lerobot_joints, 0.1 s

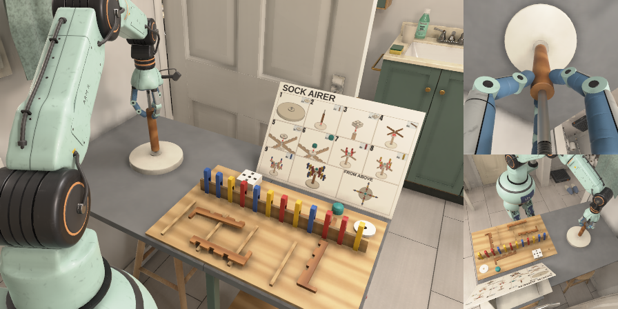R joints -3 46 67 0 64 -163, 624 38 998, -1 0 -100, -97 23 1, 22, tips 0 -17 146, 17 10 146, -17 9 146. Torso joints 315. Base. Camera -402 -337 1540, 83 10 -55, 12 -99 0
{"j1.pos": -3.4, "j2.pos": 45.7, "j3.pos": 66.6, "j4.pos": 0.0, "j5.pos": 63.6, "j6.pos": -163.3, "grip.pos": 15, "thumb_x.pos": 0.0, "thumb_y.pos": -17.2, "thumb_z.pos": 145.9, "index_x.pos": 17.3, "index_y.pos": 10.2, "index_z.pos": 145.9, "middle_x.pos": -16.7, "middle_y.pos": 9.3, "middle_z.pos": 146.4, "t1.pos": 314.6, "forward.pos": 0.0, "left.pos": 0.0, "turn_left.pos": 0.0}

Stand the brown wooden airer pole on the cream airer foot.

{"j1.pos": -3.4, "j2.pos": 46.0, "j3.pos": 66.8, "j4.pos": 0.0, "j5.pos": 63.2, "j6.pos": -163.3, "grip.pos": 5, "thumb_x.pos": 0.0, "thumb_y.pos": -3.2, "thumb_z.pos": 138.8, "index_x.pos": -1.0, "index_y.pos": -0.4, "index_z.pos": 135.5, "middle_x.pos": 2.8, "middle_y.pos": -2.0, "middle_z.pos": 134.9, "t1.pos": 314.7, "forward.pos": 0.0, "left.pos": 0.0, "turn_left.pos": 0.0}
